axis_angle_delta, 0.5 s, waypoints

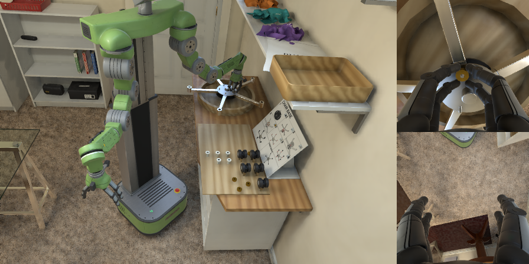R 325 -510 975, 0 0 -100, 86 52 0, 126, tips 18 -74 147, 18 74 147, -18 74 147, -18 -74 147. L 117 722 878, 0 -1 -100, -13 -99 1, 8, tips 18 12 147, 18 -12 146, -18 -12 147, -18 12 146. Base. Camera 1054 -813 1978, -48 59 -65, 74 67 7

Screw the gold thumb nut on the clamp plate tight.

right position: 0.0 0.0 0.0; rotation: 0.46 0.38 0.80 0.5
left position: 0.1 0.0 0.0; rotation: 0.00 0.00 1.00 16.0; gripper: 0.8; thumb: 0.0 -0.1 0.0; index: 0.0 0.0 0.0; middle: 0.0 -0.1 -0.1; ring: 0.0 0.1 0.0
base: 0.0 0.0 0.0
